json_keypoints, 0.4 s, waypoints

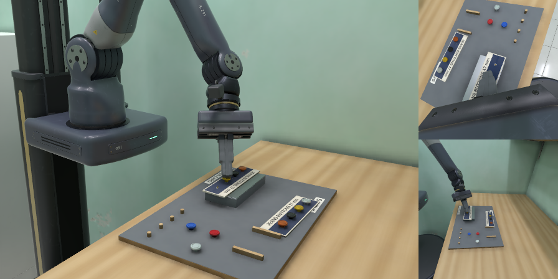R 502 -34 58, 38 -42 -83, -74 -67 0, 0. Camera 934 -668 355, -58 76 -29, 80 61 2
{"arm": {"points": [456.8, 15.6, 157.7, 509.4, -27.6, 58.4, 494.6, -41.1, 58.4]}}

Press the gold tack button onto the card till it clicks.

{"arm": {"points": [455.9, 15.2, 141.7, 508.6, -27.8, 42.4, 493.5, -41.6, 42.4]}}
